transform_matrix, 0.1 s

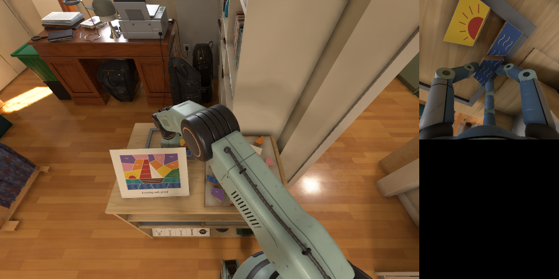R 534 380 50, 5 1 -100, -100 1 -5, 31, tips 0 -29 147, 17 12 145, -18 12 145. Base. Camera 43 209 798, 60 -1 -80, -1 -100 0
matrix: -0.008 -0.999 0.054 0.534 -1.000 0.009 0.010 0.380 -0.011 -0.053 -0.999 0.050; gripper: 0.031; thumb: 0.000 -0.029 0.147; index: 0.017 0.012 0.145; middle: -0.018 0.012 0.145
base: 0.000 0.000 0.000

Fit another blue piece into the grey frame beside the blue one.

matrix: -0.008 -0.999 0.054 0.534 -1.000 0.009 0.010 0.380 -0.011 -0.054 -0.999 0.044; gripper: 0.016; thumb: 0.000 -0.021 0.144; index: 0.014 0.007 0.143; middle: -0.016 0.007 0.144
